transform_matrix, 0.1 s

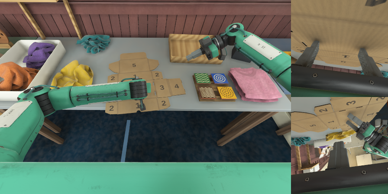R 681 -221 919, -9 84 -53, -99 -10 1, 0. L 606 31 778, 68 1 -73, -1 100 0, 80. Base. Head 0 54. Camera 128 -1 1342, 59 0 -81, 0 -100 0
right matrix: 0.049 -0.995 -0.090 0.681 -0.526 -0.102 0.845 -0.221 -0.849 0.006 -0.528 0.919; gripper: 0.000
left matrix: -0.732 -0.014 0.681 0.606 -0.010 1.000 0.010 0.031 -0.681 0.000 -0.732 0.778; gripper: 0.080
base: 0.000 0.000 0.000
head: 0.001 0.941

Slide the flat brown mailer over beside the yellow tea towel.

right matrix: 0.049 -0.995 -0.090 0.681 -0.525 -0.102 0.845 -0.221 -0.849 0.006 -0.528 0.919
left matrix: -0.745 0.021 0.667 0.587 0.016 1.000 -0.013 0.025 -0.667 0.001 -0.745 0.770
